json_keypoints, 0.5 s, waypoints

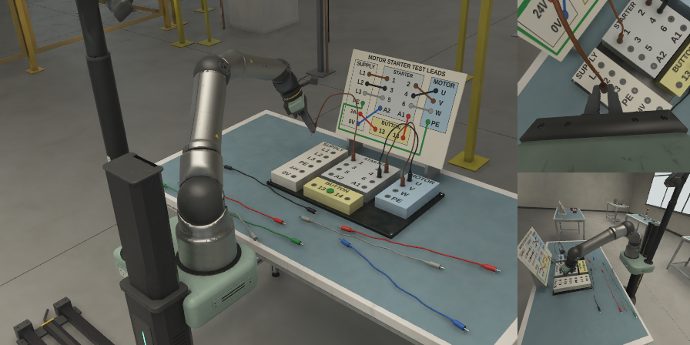R 694 215 996, 30 -33 -90, -74 -67 0, 12. Base. Camera -709 -1002 1888, 60 63 -49, 70 -71 -7
{"arm": {"points": [658.0, 254.8, 1103.1, 705.4, 225.7, 995.5, 681.7, 204.4, 995.6]}, "base": [0.0, 0.0, 0.000]}

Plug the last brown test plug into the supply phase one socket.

{"arm": {"points": [683.7, 241.1, 1039.0, 743.3, 182.4, 952.3, 727.5, 170.1, 952.2]}, "base": [0.0, 0.1, 0.000]}
